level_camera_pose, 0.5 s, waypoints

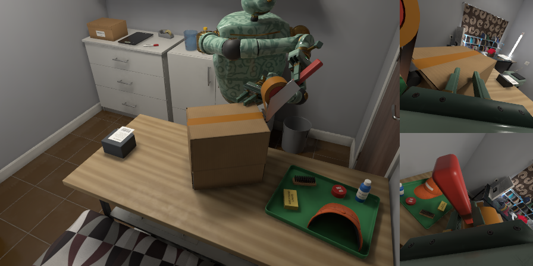R 367 504 1001, -25 37 -89, -69 -72 -10, 22. L 168 634 1080, -71 10 -70, -71 0 71, 30. Base. Camera 919, -1 60 80, 100 2 0
R592626500475537411431428490022 L542659520429510430429500571030 B500500500

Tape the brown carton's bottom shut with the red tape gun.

R591633500474536411433427490000 L542662519430514430429499571030
